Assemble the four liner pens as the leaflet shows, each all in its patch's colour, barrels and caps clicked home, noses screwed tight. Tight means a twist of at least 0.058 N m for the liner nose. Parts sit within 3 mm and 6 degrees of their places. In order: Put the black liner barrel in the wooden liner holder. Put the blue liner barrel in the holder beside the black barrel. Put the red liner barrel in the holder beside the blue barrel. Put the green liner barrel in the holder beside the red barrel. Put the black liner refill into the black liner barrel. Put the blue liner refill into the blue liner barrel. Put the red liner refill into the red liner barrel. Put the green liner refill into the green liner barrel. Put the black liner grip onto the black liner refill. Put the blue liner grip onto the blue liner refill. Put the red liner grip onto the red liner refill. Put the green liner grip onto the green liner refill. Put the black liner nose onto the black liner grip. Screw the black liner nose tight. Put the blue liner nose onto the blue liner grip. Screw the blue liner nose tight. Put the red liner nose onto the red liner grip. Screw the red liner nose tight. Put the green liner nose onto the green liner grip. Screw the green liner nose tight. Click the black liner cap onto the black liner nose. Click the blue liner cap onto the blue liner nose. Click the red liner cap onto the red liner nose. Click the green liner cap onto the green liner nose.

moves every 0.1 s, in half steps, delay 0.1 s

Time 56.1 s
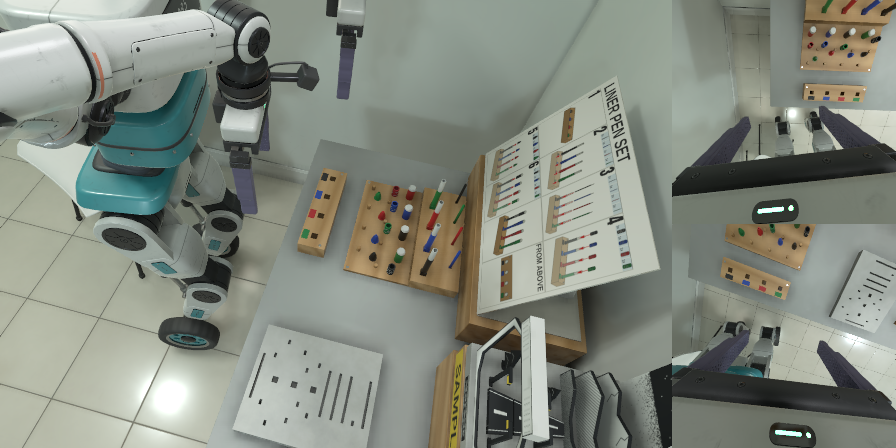C556 R480645365500600500495500400128e435558308 L518644438500600500495500400128e495588508

hold
B500500497
B501500489
B502500477
B503500466
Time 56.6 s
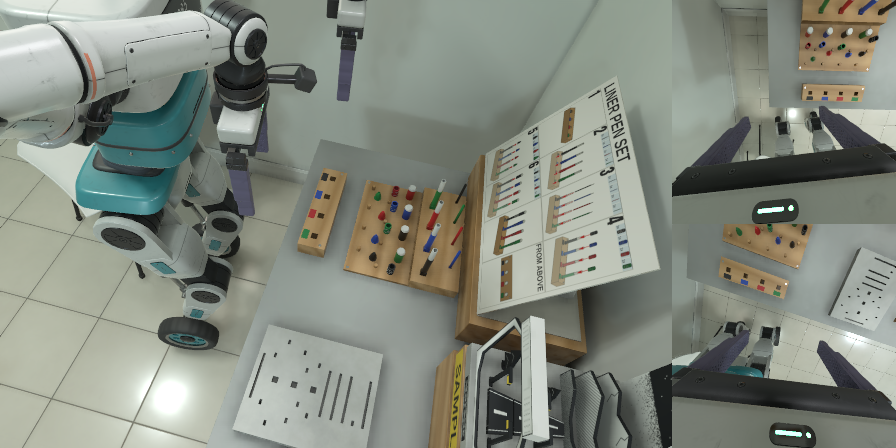C556 R479645364500600500493500400128e433558308 L518644435500600500493500400128e496588507

L499500497 B504500456
R498500499 B505500448
B505500440
L501500498 B505499434
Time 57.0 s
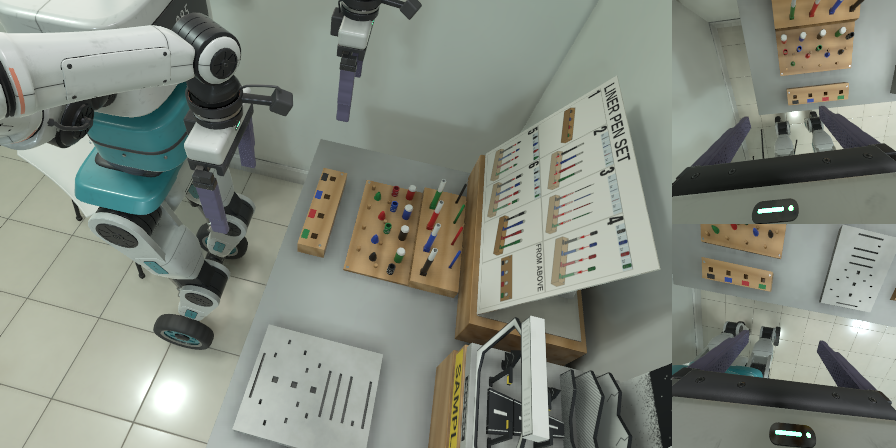C556 R471645354500600500478500402128e419558306 L520644419500600500478500402128e508588495

R498500499 B506499429
B507500425
B507500423
R500500500 L500500500 B506499424
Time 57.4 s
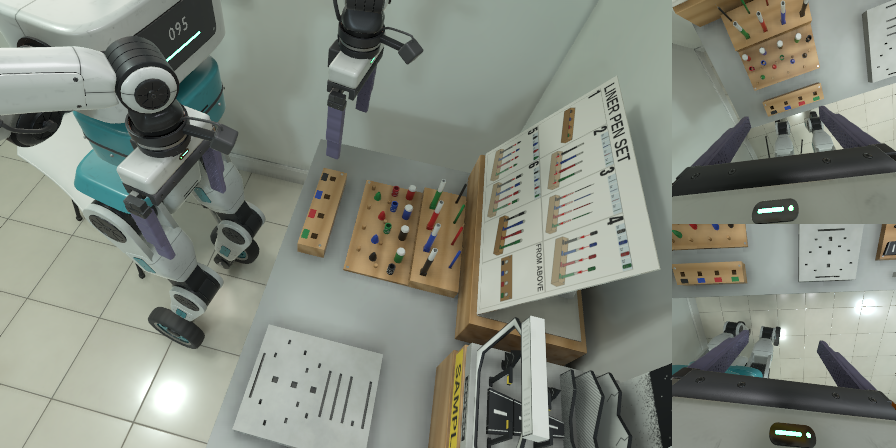C556 R456645341500600500457500410128e395559305 L519644393500600500457500410128e523588471

B506499426
B506500430
B506500435
B505500441
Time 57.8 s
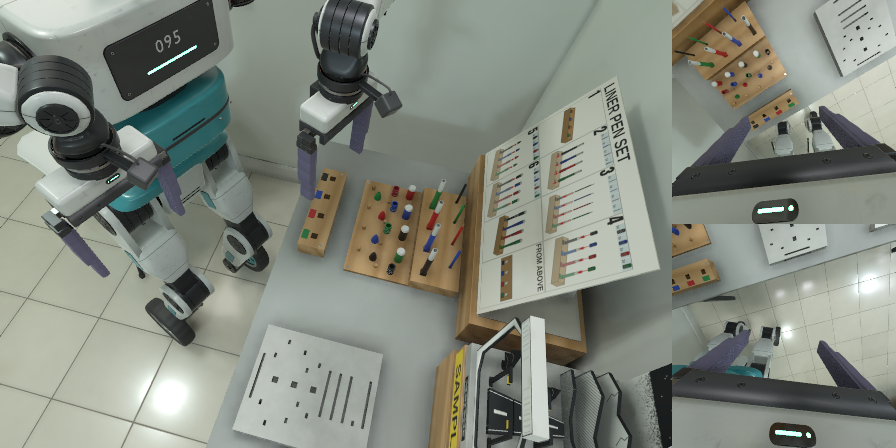C556 R439645332500600500438500422128e371559311 L511644368500600500438500422128e533588442

B504500449
B503500458
R502500501 L501500503 B503500468
B502500479
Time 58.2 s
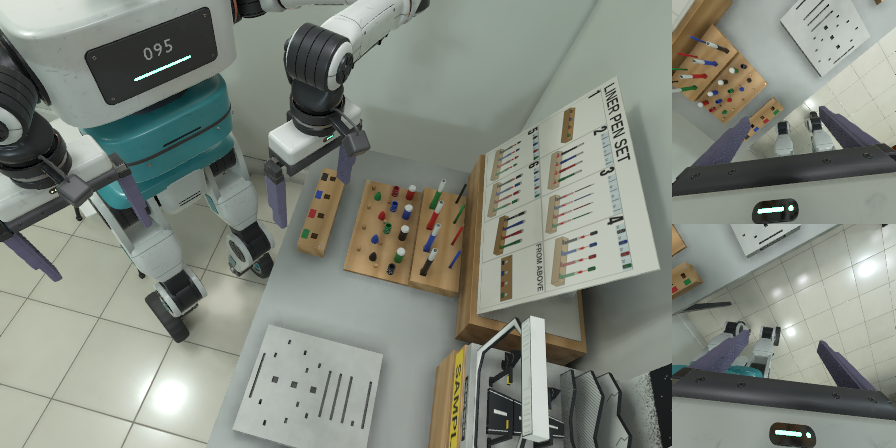C556 R426645328500600500427500432128e355559319 L504644354500600500427500432128e536588422

L502500501 B501500491
R502500501 L502500501
hold
hold
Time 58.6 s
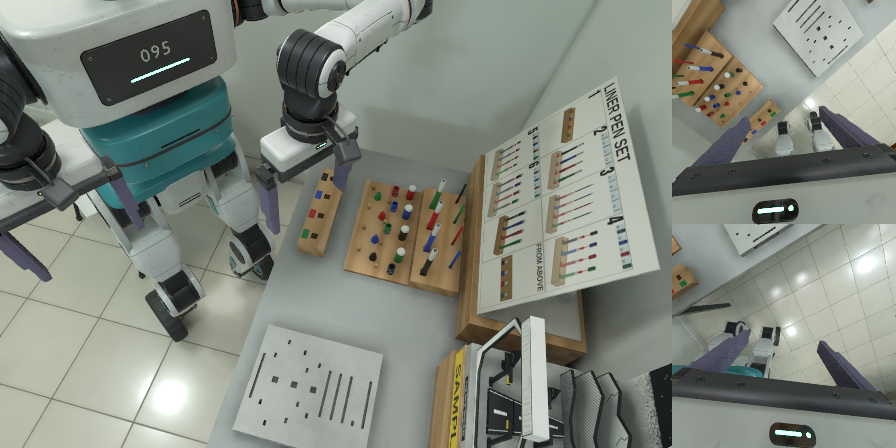C556 R424645328500600500425500434128e352558321 L502644351500600500425500434128e537588417

hold
L516516501500490500460
L536534503500478500460
L558552506500474500460
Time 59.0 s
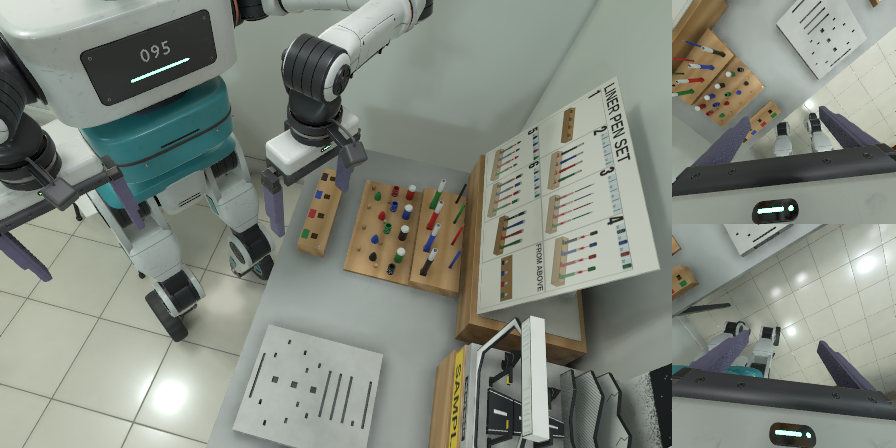C556 R424645328500600500425500434128e352558321 L505647352500600500429500430128e537589418

L570564506500476500500
L574570506500476500500
L577572506498476499460
L577572506498476499460
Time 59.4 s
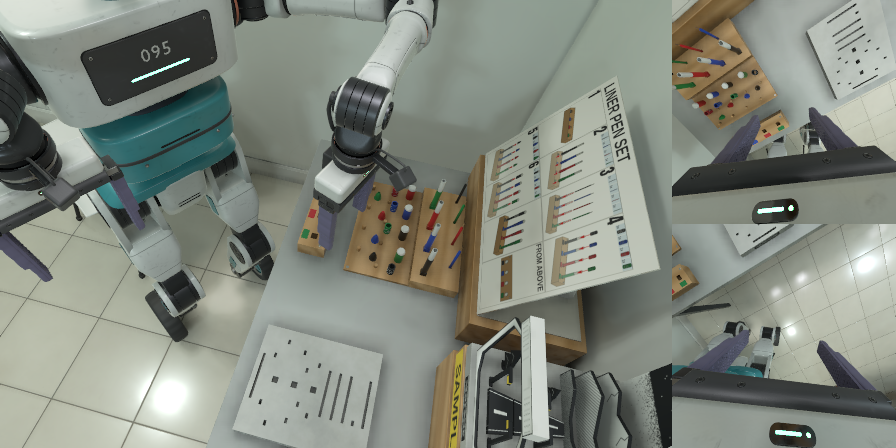C556 R425645328500600500425500434128e352558321 L520661353499600500444500417081e542596424

L577570506501476498460
L576570507501476498476
L577570506498474499500
L577570506498474499500
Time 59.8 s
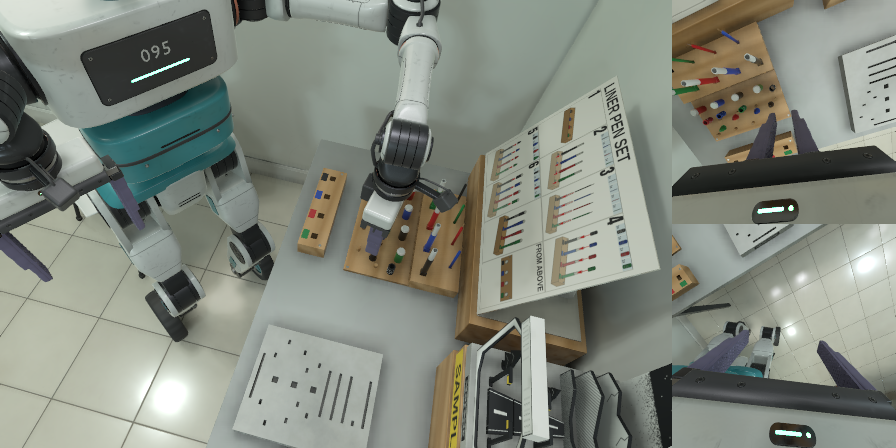C556 R424645328500600500425500434128e352558321 L537677354500600501460500408028e544604428

L578564504498476499500
L580548496499482497500
L580532489501490498500
L568516486500496500500
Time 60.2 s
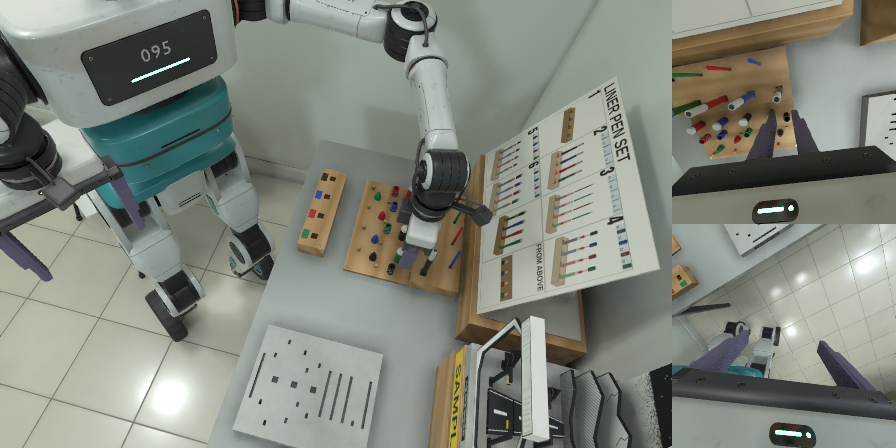C556 R425645328500600500425500434128e352558321 L555690354500600500476500403028e545611428

L550506489
L526500493
hold
L501498498
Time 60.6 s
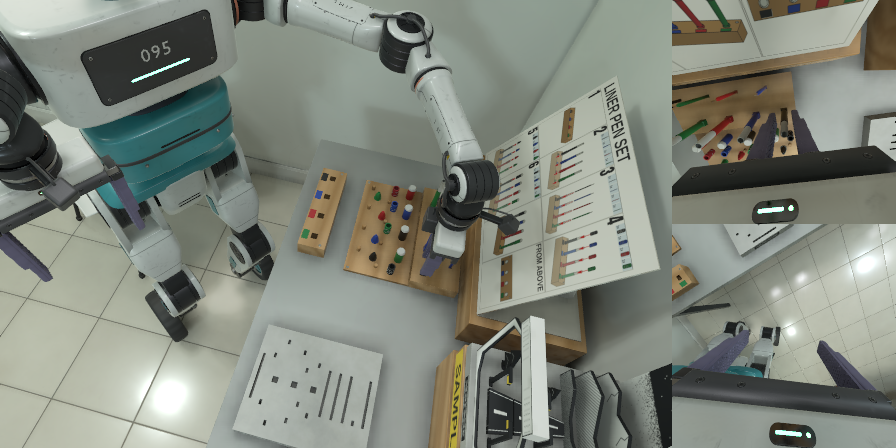C556 R425645328500600500425500434128e352558321 L564691352499600500477500403028e543613423

hold
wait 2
L500498500500500500472
hold
hold
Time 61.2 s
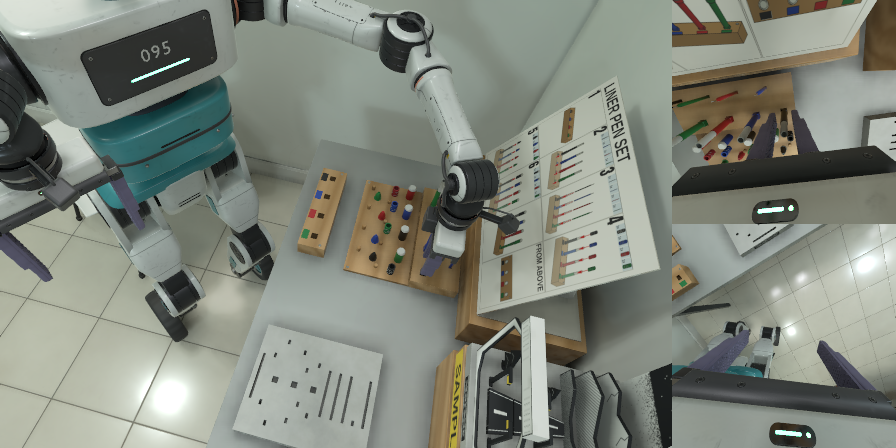C556 R424645328500600500425500434128e352558321 L564691352500600500477500403028e543613423

hold
hold
hold
hold
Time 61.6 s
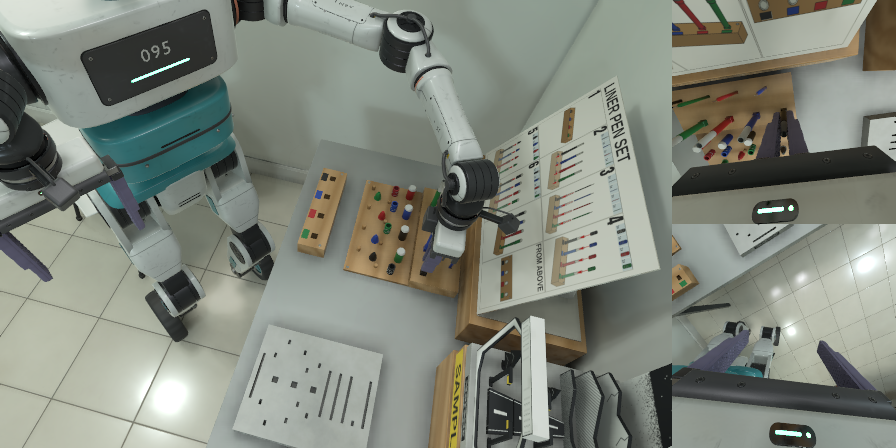C556 R424645328500600500425500434128e352558321 L564691352500600500477500403011e543613423

hold
L498478499
L497452501
Re500500500 L495436508e507462516
L486436522
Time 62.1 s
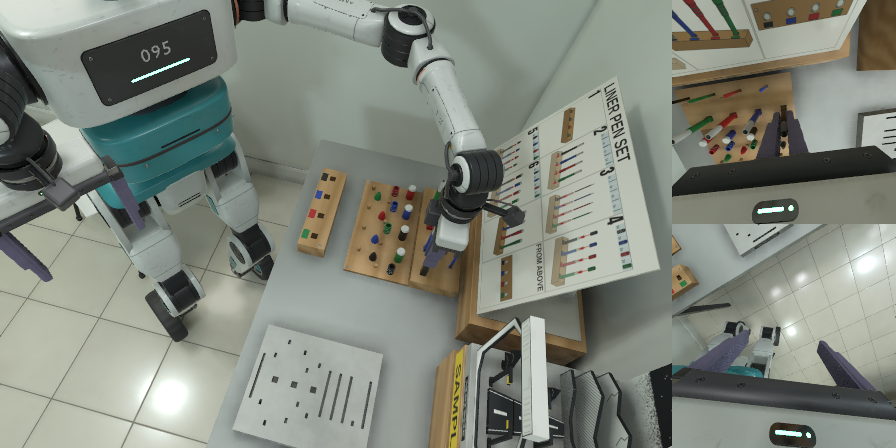C556 R425645328500600500425500434128e352558321 L564684352500600500476500403011e543611424

L467458553
L450484580500500500500
L443498592
L440502592
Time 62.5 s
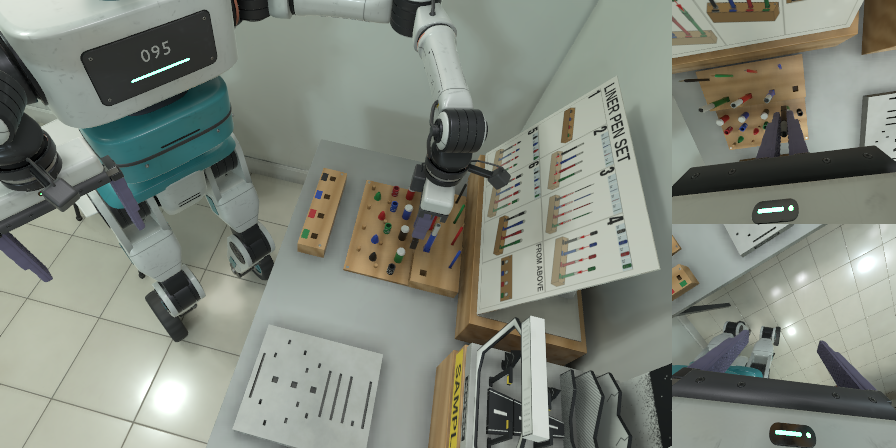C556 R425645328500600500425500434128e352558321 L556676365501600499476499403011e547605438

L438504591
L440506592
L440506592
L440504592e486498583
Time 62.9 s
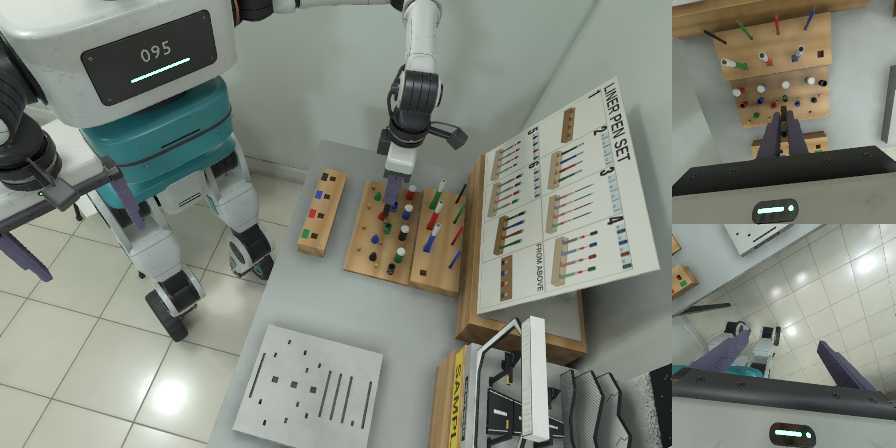C556 R424645328500600500425500434128e352558321 L543677386501600499476499403011e548606459

L440504592
L439506589
L433512573
L426516555
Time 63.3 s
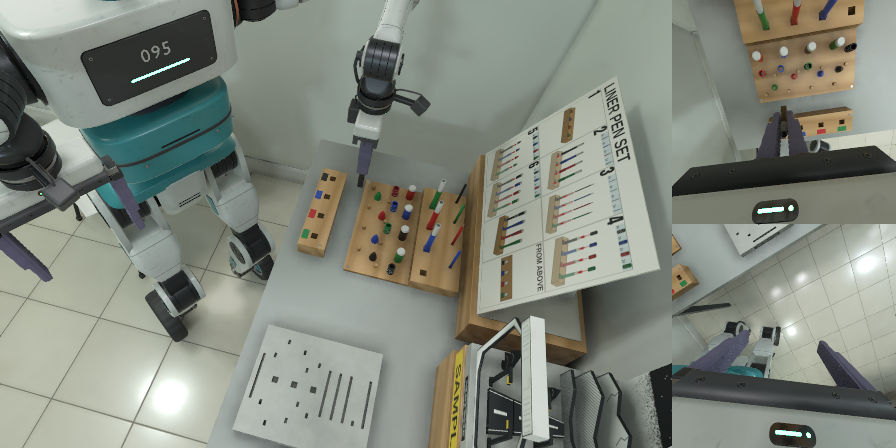C556 R424645328500600500425500434128e352559321 L529678405501600499477499403011e544606478

L434516534
L449514518
L471510508
hold
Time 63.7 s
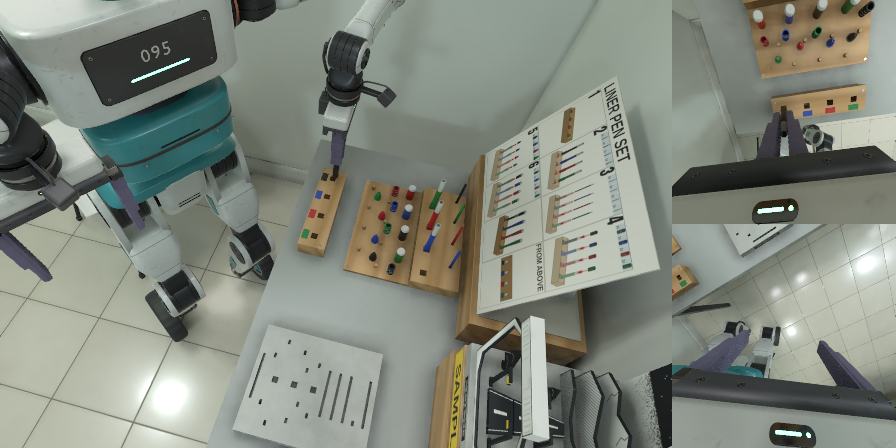C556 R424645328500600500425500434128e352558321 L516681412501600500476500403011e542608483

L498500499
hold
L500502500
L500508500
L500516500
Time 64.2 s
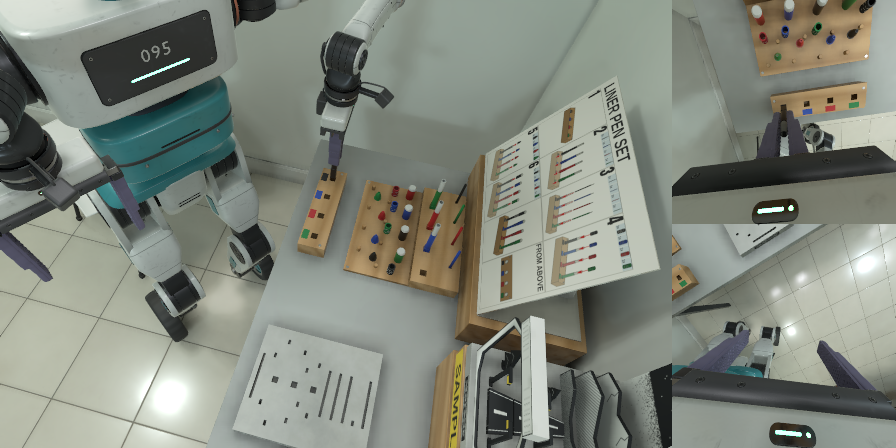C556 R424645328500600500425500434128e352558321 L516681412500600500477500403011e542608482

L500516500
L500512500
hold
hold
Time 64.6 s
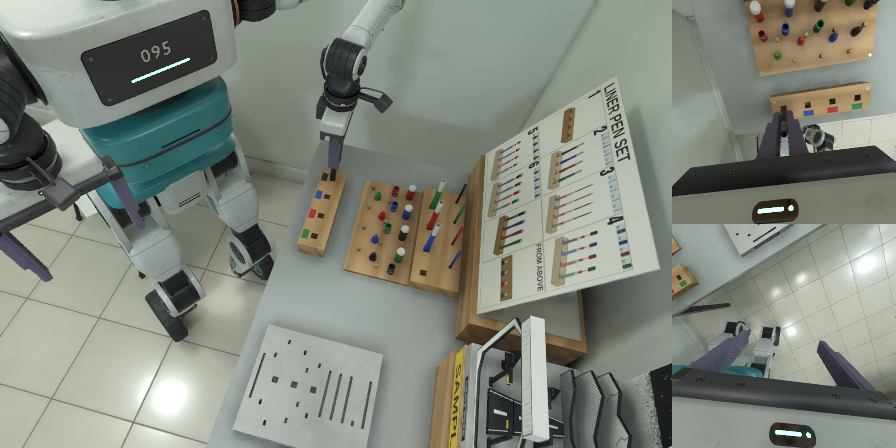C556 R424645328500600500425500434128e352558321 L516685412500600500477500403011e542609482

hold
L500510500
L500520500
L500522500
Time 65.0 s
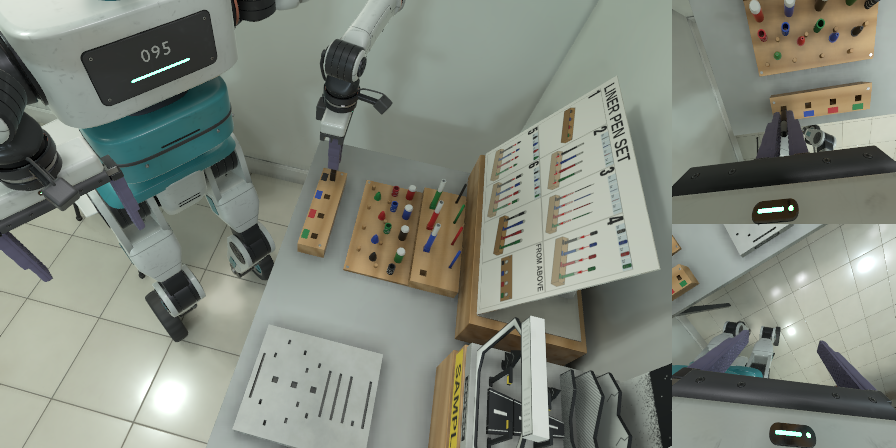C556 R424645328500600500425500434128e352558321 L516686412500600500477500403011e542610482

L501520498
L501518498
L500518500
L500522500
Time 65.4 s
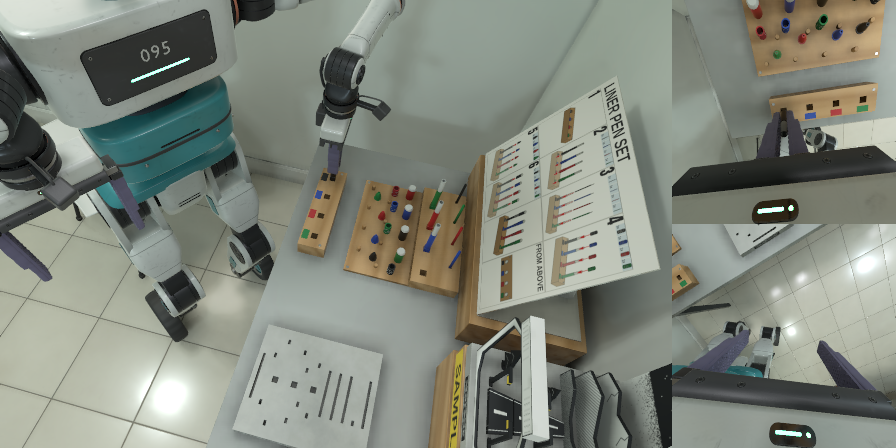C556 R424645328500600500425500434128e352558321 L516689412500600500476500403011e542611481

L500522500
hold
hold
hold
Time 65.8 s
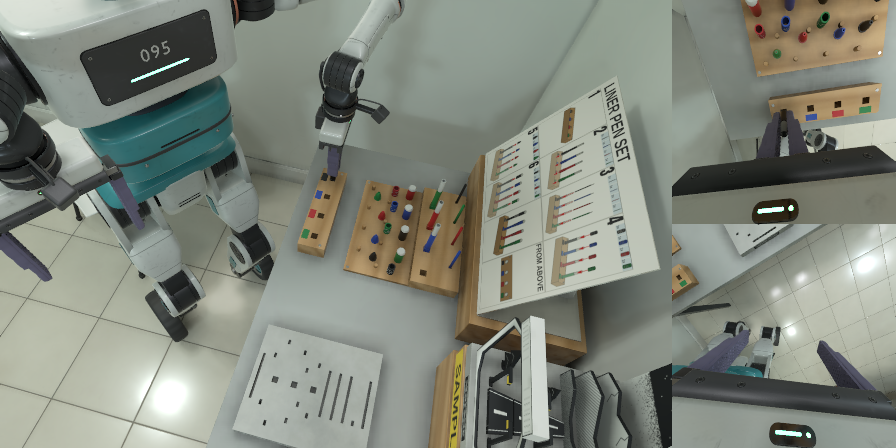C556 R424645328500600500425500434128e352558321 L516691412501600500476500403011e542611481

L501506498500498500516
L501502498
hold
L500500500
hold
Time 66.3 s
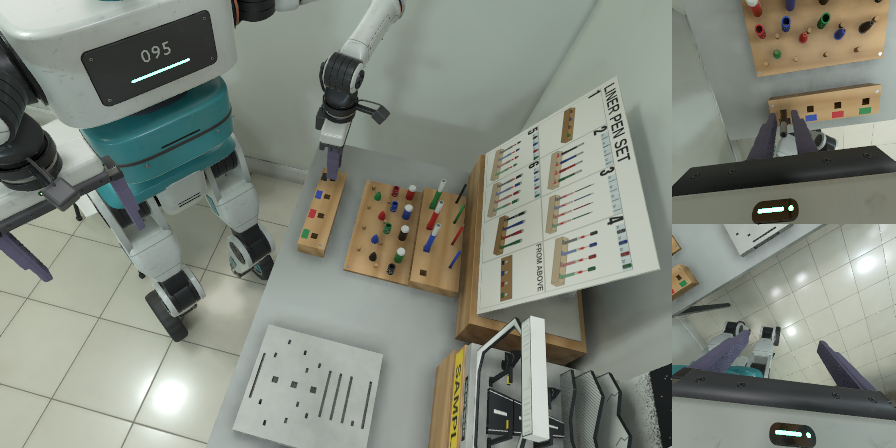C556 R425645328500600500425500434128e352559321 L516691412501600500477500403027e543611481

hold
hold
L519498496
L542498489
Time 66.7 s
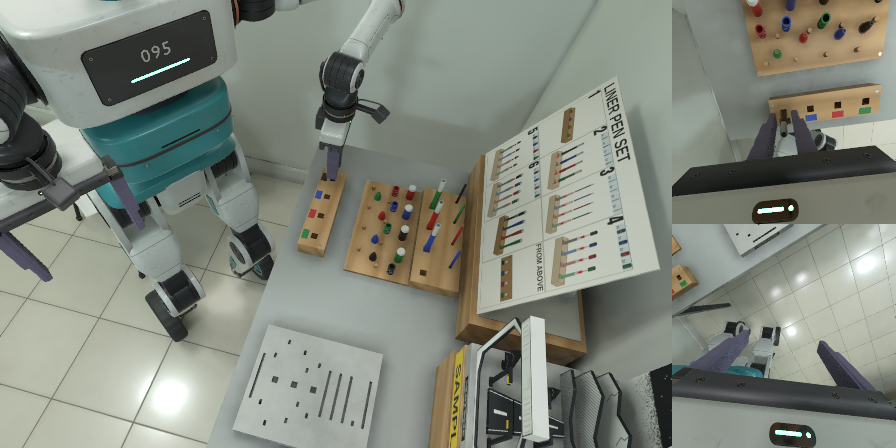C556 R424645328500600500425500434128e352558321 L516691412500600500477500403027e542611481

L561498474e506490490
L573498459
L569498439
L560498427
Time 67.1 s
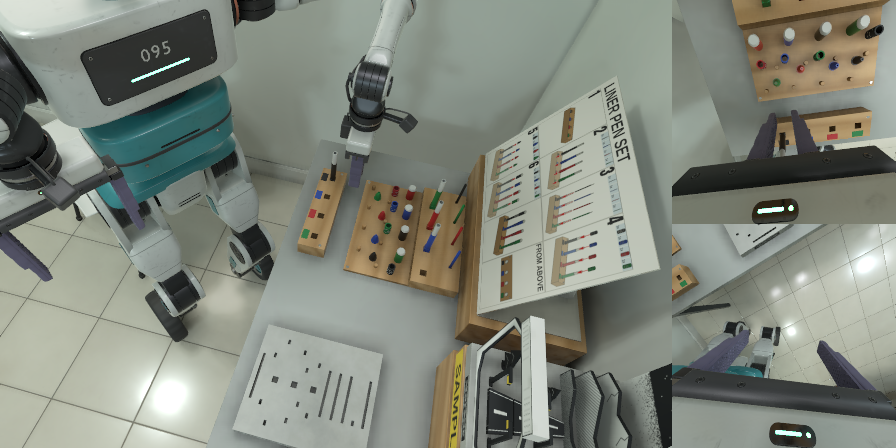C556 R424645328500600500425500434128e352558321 L530691405500600500477500403027e543610479

L556498422
L554498421
L554498421e512496428
L553500422e505494425
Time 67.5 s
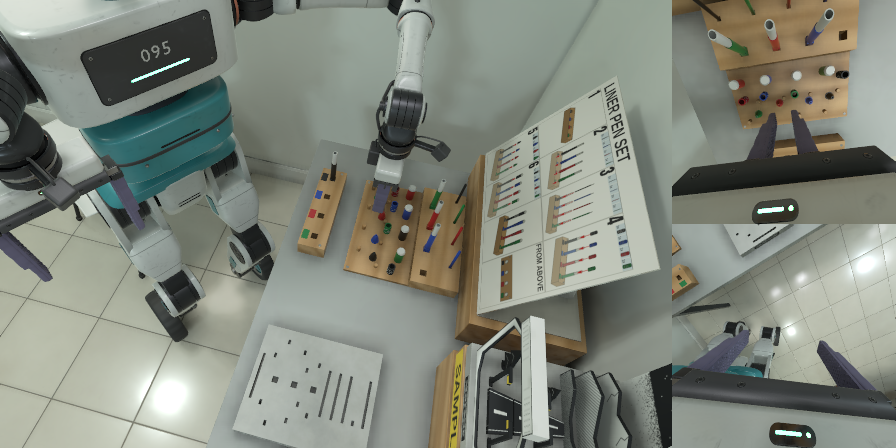C556 R424645328500600500425500434128e352558321 L543690387500600501477501403027e547610463

L557500425
L561500429
L567502445
L572504465
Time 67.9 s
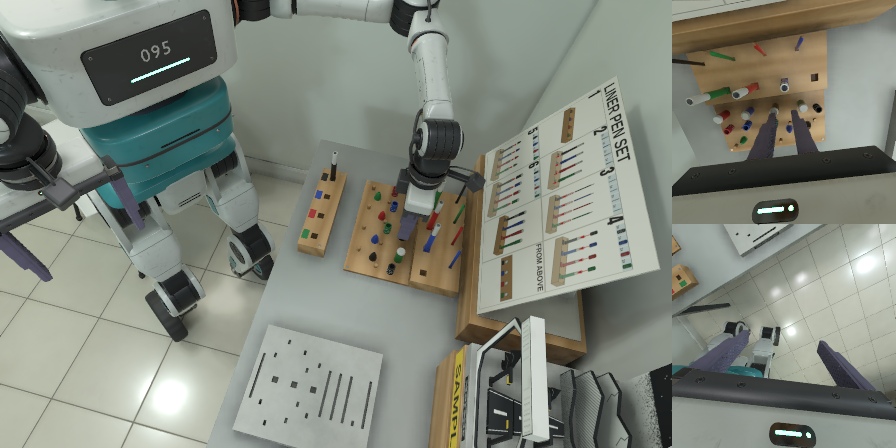C556 R424645328500600500425500434128e352558321 L556690371500600501477501403027e548610446

L562506480
L545504488
L525502494
hold
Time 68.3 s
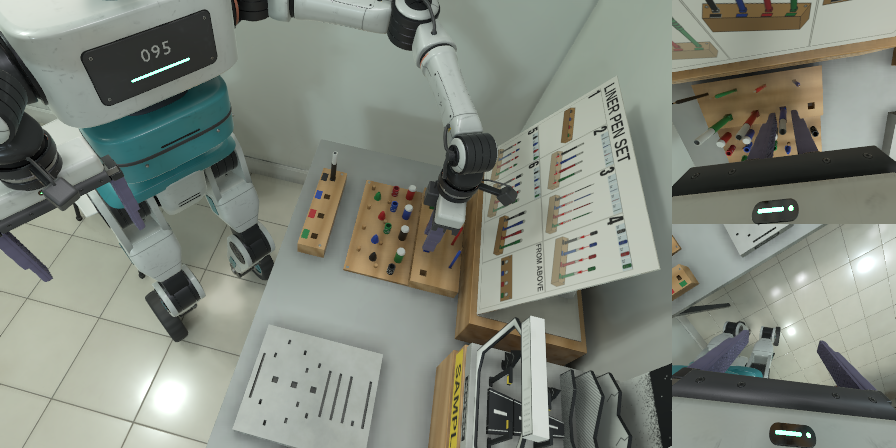C556 R425645328500600500425500434128e352558321 L568691366500600500477500403027e547611438

hold
hold
L500500500500500500472
hold
hold
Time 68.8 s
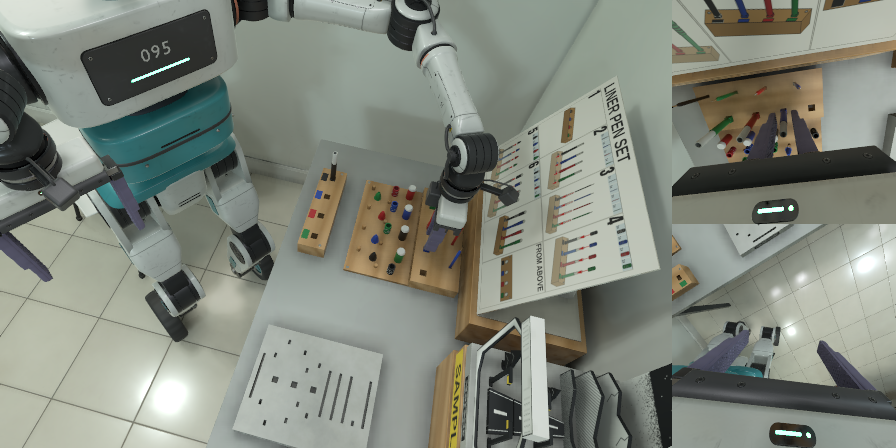C556 R424645328500600500425500434128e352558321 L568691366500600500477500403027e547611438

hold
hold
hold
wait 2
L500478500
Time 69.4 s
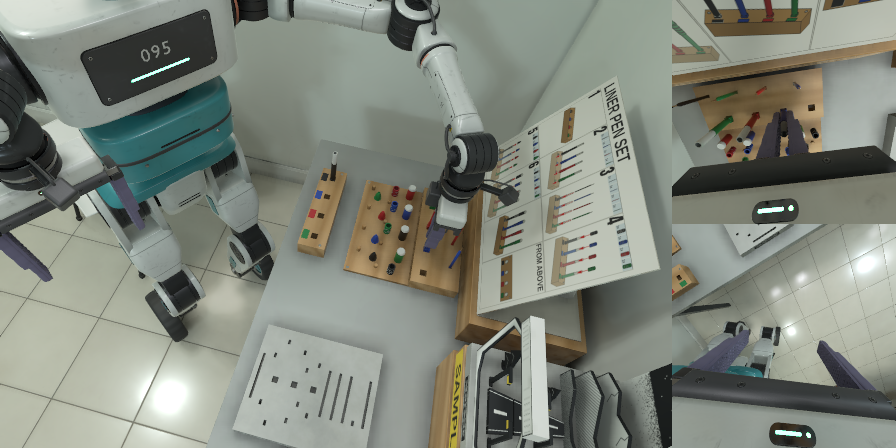C556 R424645328500600500425500434128e352558321 L568691366500600500477500403011e547611438

L499454502
L494438506
L483436513
L453456530
